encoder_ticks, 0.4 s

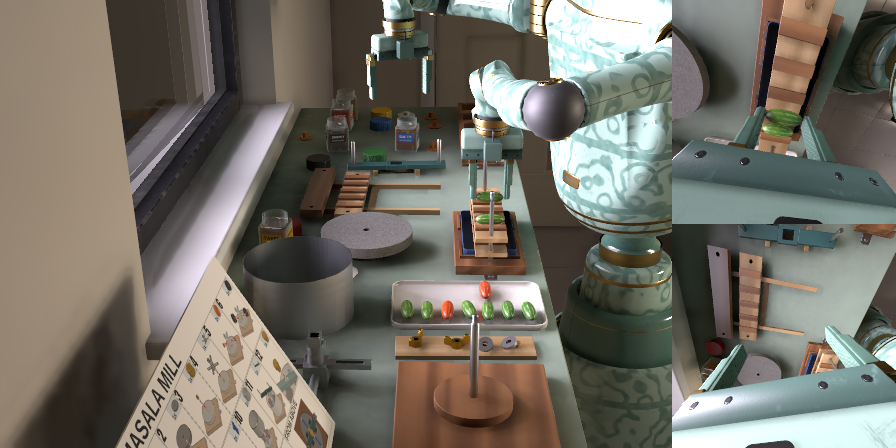R joints 97 68 -77 123 140 -125 10, 397 -301 250, 0 1 -100, -100 1 0, 110. L joints 93 16 -99 119 112 -101 22, 335 14 123, 0 0 -100, -92 38 0, 51. Torso joints 319. Base. Camera 1072 1487 774, -26 -88 -40, -95 29 -4
3149,2817,1176,3446,3644,630,2162,110,3104,2228,926,3401,3321,904,2302,51,319,0,0,2048

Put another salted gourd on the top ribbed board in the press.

3148,2817,1176,3446,3643,630,2162,110,3093,2232,924,3400,3305,911,2296,49,319,0,0,2048
